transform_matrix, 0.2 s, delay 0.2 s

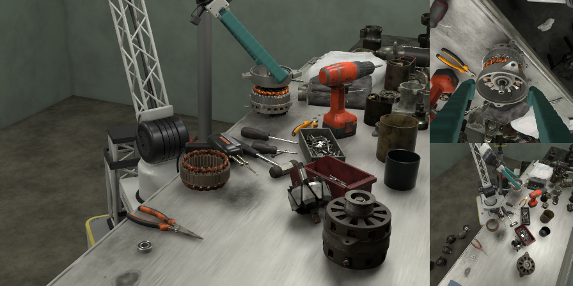R 258 315 151, 3 66 -75, -100 6 1, 135. Camera 1947 -486 715, -86 31 -41, 34 94 0
matrix: -0.045 -0.998 0.033 0.258 -0.747 0.056 0.662 0.315 -0.663 0.005 -0.748 0.151; gripper: 0.135

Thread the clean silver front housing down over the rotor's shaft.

matrix: -0.047 -0.998 0.030 0.258 -0.752 0.055 0.657 0.315 -0.657 0.009 -0.754 0.151; gripper: 0.154
